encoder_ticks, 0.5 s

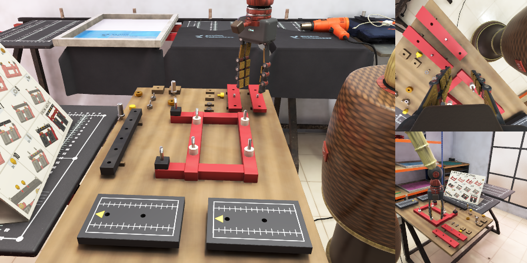R joints 22 1 39 115 2 25 99, 400 -148 127, 0 1 -100, -84 55 0, 54. Torso joints 261. Camera 370 729 461, 18 -85 -50, -98 -21 -1
2304,2058,2490,3352,2069,2338,3174,54,261

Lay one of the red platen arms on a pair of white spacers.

2461,2128,2486,3277,2055,2346,2590,54,261
